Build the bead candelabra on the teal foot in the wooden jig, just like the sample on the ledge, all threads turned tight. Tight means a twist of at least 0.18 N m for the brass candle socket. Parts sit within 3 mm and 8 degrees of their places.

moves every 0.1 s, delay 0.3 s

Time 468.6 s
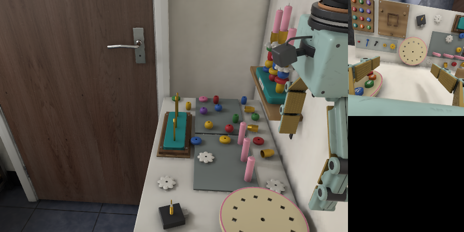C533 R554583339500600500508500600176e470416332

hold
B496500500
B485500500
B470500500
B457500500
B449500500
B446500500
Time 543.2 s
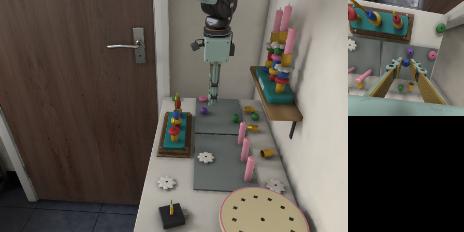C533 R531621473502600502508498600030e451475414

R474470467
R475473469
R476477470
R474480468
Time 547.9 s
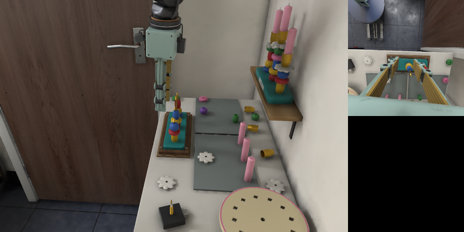C533 R491610452491600503522499598055e434442401

R511505550506511507500
R510510549506511507500
R509515549506512507500
R508522548506512507500
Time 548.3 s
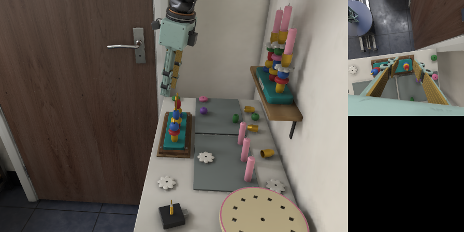C533 R495610475482598509538498593055e439455410

R507528546506512507500
R506533544506511507500
R504536541506511507500
R503535535506510505500
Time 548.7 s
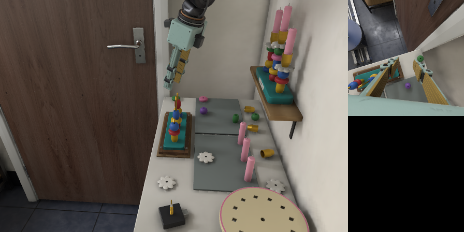C533 R499618498472594518554500584055e446473419

R503531527505509504500
R502522516504506502500
R501514507
hold
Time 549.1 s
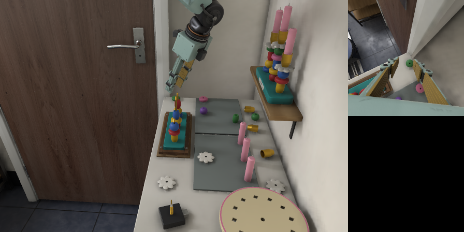C533 R500631511467591525564502577055e452492425

R501502500
hold
hold
R500509500
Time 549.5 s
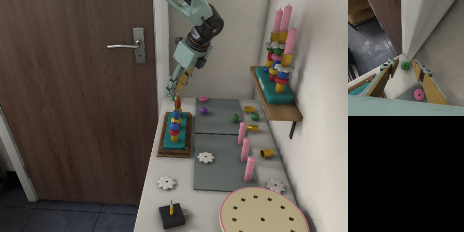C533 R500635514467590529567501574055e452495426

R500516500
R500517500
R500510500
hold
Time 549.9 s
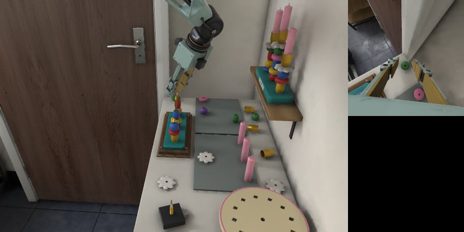C533 R500638514468590529567500574055e453497426

R500501500
hold
R500500500500500500477
hold
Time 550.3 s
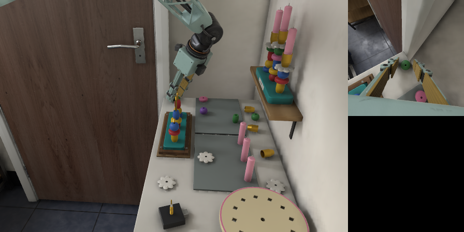C533 R500642514467590529567500574055e454499426

hold
hold
hold
hold
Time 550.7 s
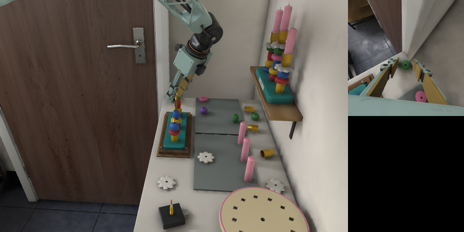C533 R500642514467590529567500574049e454499426

hold
R500500500500500500493
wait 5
R503488492
R505476483
R504467473
R502469467
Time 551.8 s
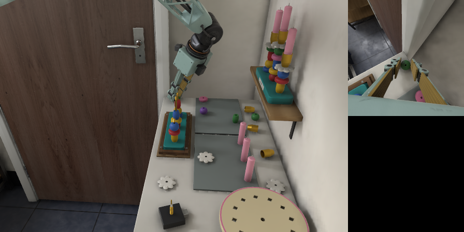C533 R500641514467590529567500574038e454497426

R500468462
R500465459
R499466458
R499466458
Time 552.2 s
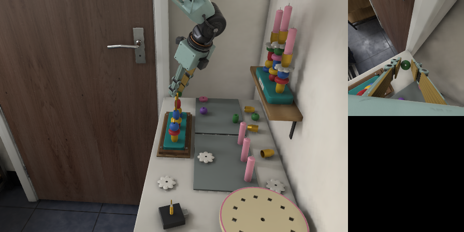C533 R502628502469590531568498574038e453480416

R499466458
R500468460
R500476466
R500487474
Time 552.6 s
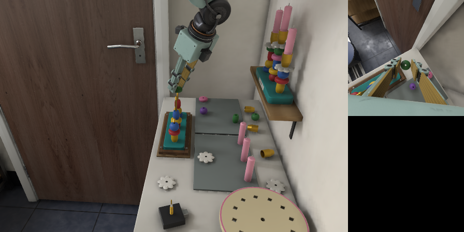C533 R502612482469590531568498574038e451463404

R500500484
R500508493
R500509499
hold
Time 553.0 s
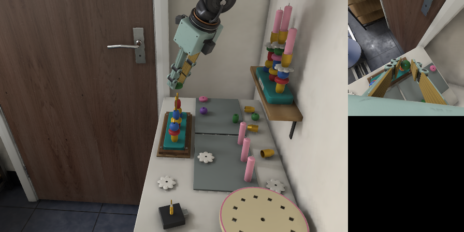C533 R502605471468590530567499574038e450456396

hold
R500504500
R500509500
R500515500
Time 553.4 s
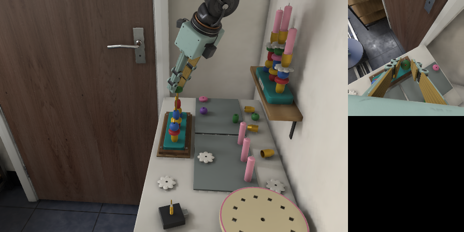C533 R502607470467590529567500574038e451457397

R499518500
R499519500
R500514500
R500507500
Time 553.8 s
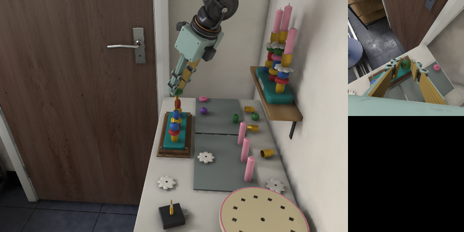C533 R502612470467590529567501574038e452461398

hold
hold
hold
R500500500500500500511
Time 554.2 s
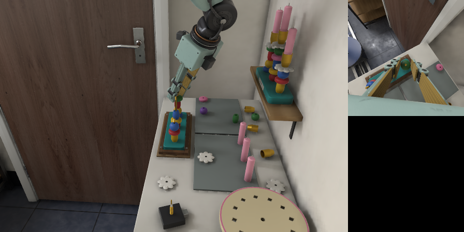C533 R502617470467590529567500574038e454463399

hold
hold
hold
hold
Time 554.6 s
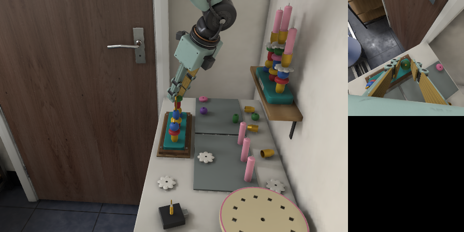C533 R502617470467590529567500574039e453463399

hold
R495490509
R493481519500499499506
R505483530497495495500
R522493536494491491500
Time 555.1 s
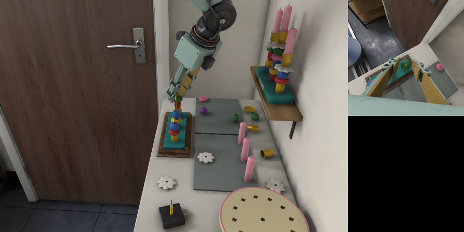C533 R501617470467590529567500574049e453462399

R530508538493490490500
R530516534494490489500
R531524532495490488500
R530527532494489487500
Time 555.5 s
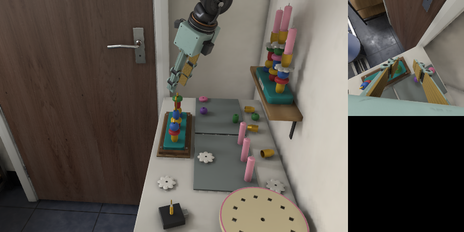C533 R506611483473594522560499580055e450468410

R531530532494489487500
R532532533494489486500
R529532529495490487500
R523529524496492489500
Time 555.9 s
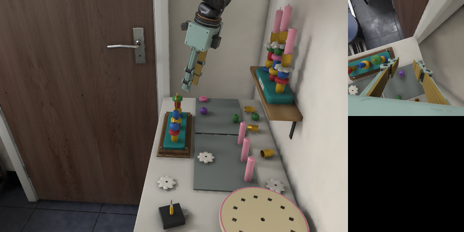C533 R518620497484598509546500589055e451487424

R515522515498496492500
R507514507
R503506501
hold
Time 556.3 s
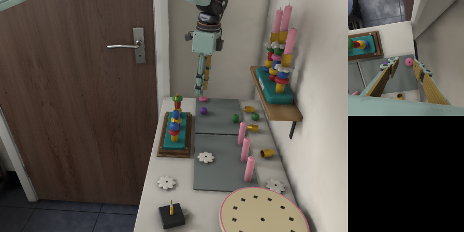C533 R529632508497600499534502594055e450508434

hold
hold
R501509500
R501517500
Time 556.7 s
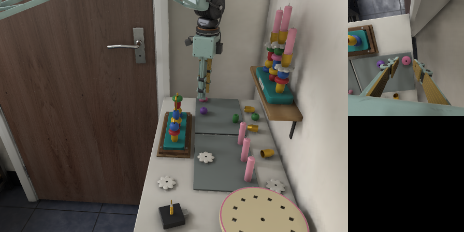C533 R530635509499600499534501594055e450507434

R501517500
R500509500
hold
R500502500
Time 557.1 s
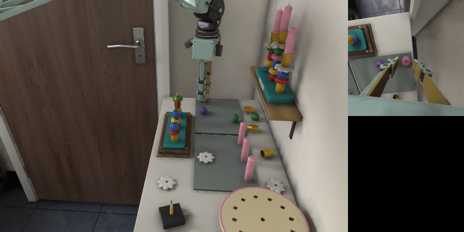C533 R530640509500600500534501594055e451511435

hold
R500500500500500500478
hold
hold
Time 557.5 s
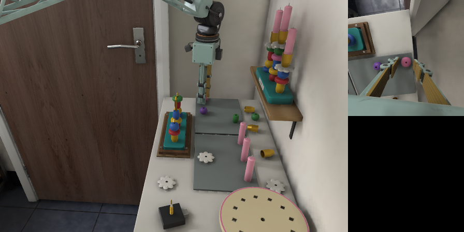C533 R530641509500600500534500594055e451511435

hold
hold
hold
R500500500500500500494
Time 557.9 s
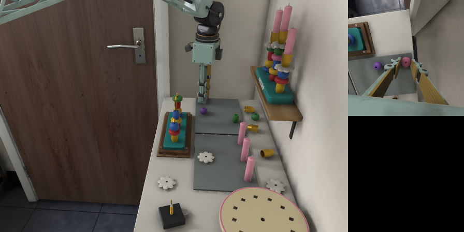C533 R530641509500600500534500594037e451511435

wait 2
R499486499
R498471495
R493462486
R488465477
R482469467
R480471460
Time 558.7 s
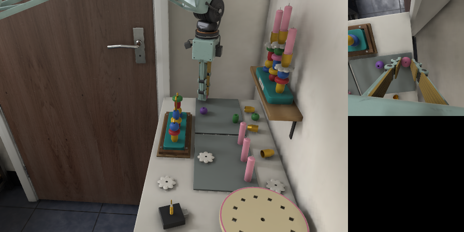C533 R530633508501600500534500594037e449500432

R478474457
R478475457
R478475457
R478475457
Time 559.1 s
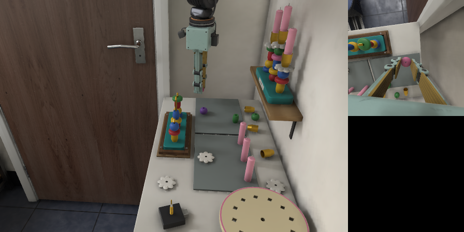C533 R522621493502600501534498594037e444473422

R478475457
R478475458
R478476458
R479477460
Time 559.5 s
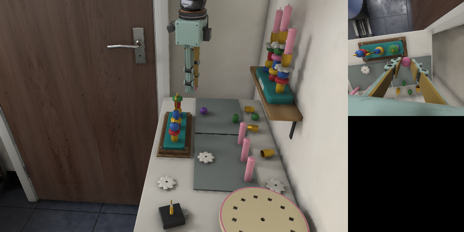C533 R512608472502600502534498594037e437453410

R482484466
R487493474
R493504484
R497510493
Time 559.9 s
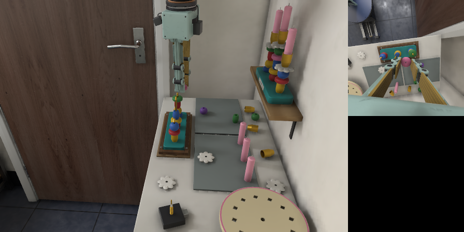C533 R503599455502600502534498594037e430438399

hold
R500503501
hold
R500501500
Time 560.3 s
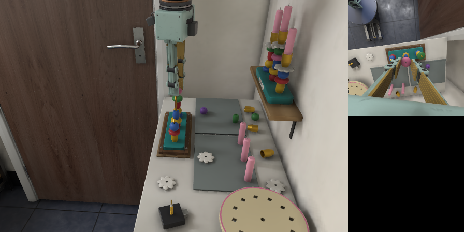C533 R501602451500600500534500594037e431437398

hold
hold
R500505500
R500512500
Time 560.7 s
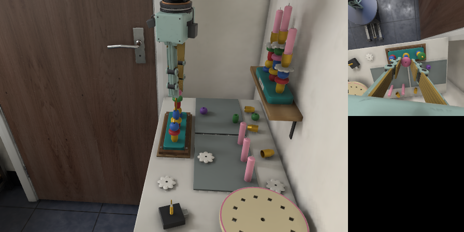C533 R501602451500600500534500594037e431438398

R501525500
R501533500
R500533500
R499524500
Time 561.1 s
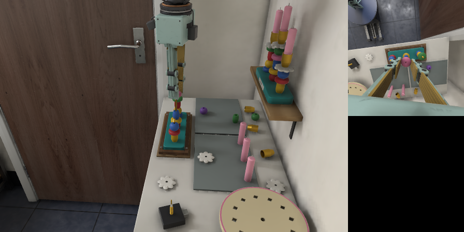C533 R501607451500600499534501594037e433441400

R500511500
R500503500
hold
hold
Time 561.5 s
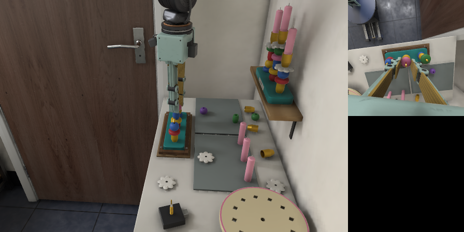C533 R501617451500600500534501594037e437446403

R500500500500500500512
hold
hold
hold
hold
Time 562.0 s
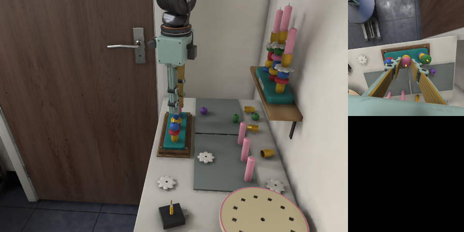C533 R501618451500600500534500594039e437446403

hold
R509492498
R519485498500500499500
R529483502498501496500
R535489509496502492500
